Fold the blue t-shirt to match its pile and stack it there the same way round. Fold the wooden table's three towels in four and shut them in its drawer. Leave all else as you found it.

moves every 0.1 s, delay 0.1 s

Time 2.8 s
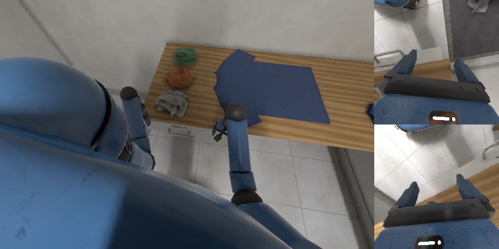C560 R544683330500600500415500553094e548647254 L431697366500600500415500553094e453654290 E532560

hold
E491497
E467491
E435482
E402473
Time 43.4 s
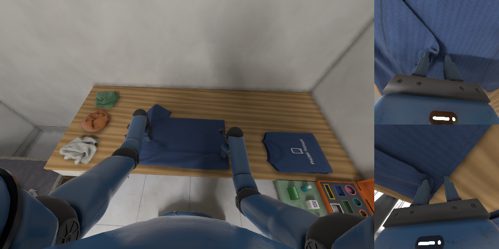C554 R559723350500600500577500564037e553653271 L434723381500600500505500600038e440637305 E503554

R515491508504496499500 L499492510507500500500
R515489507504494499500 L498489510507500500500
R515486507503491499500 L497486510508500500500
R514484507502489499500 L496484508508500499500
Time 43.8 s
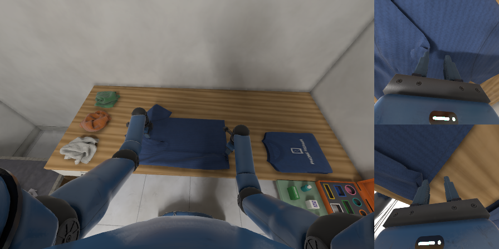C554 R565719354500600506572496569037e555653272 L434719386500599510505490599038e440639304 E503554

R514481506502488499500 L495482507508500499500
R514479504502486499500 L494480507509500500500
R512478504502484499500 L494478506509500500500
R511478503502485498500 L494477504509500500500
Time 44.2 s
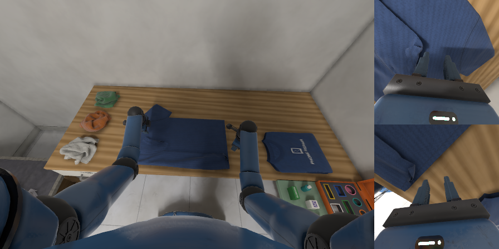C554 R571711356500600509556493582037e557652272 L432711389501597523505477597038e439643297 E503554

R507486501501491499500 L497485501
hold
L500500501
R500500501
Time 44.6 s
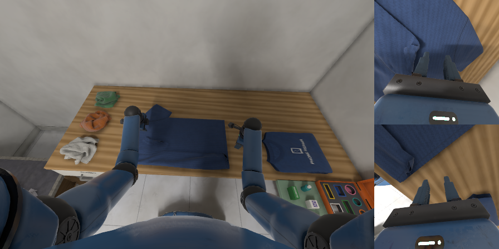C554 R574706357500599510546491588037e558652273 L431706390501596529505471595038e439646293 E503554

hold
hold
hold
hold
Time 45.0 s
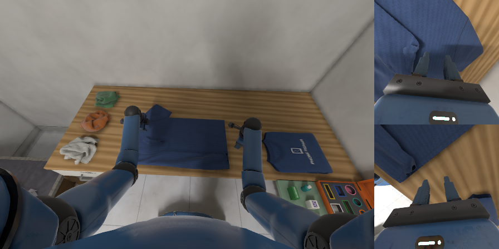C554 R574706357500599510547491588037e558652273 L430706390501596529505471595038e439646293 E503554

B501501500
B505502500
B511503500
B516504500
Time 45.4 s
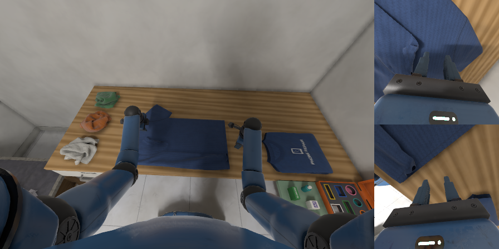C554 R574706358500599510547491588037e558652273 L430706390501596529505471595038e439646293 E503554

B520506500
B523507500
B527508500
B529508501
